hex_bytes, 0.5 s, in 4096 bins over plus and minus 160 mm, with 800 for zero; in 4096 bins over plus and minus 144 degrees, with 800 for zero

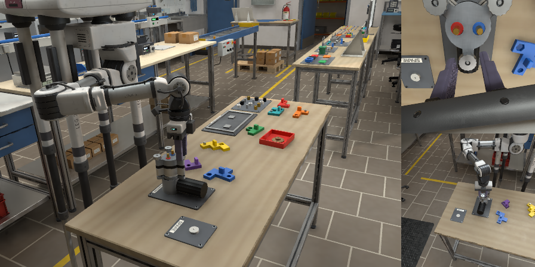R -78 480 988, -1 100 0, 26 0 97, 33. Base. Camera 628, -1 39 92, 100 4 0

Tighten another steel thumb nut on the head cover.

8007FE8228028007FEFFF800800800
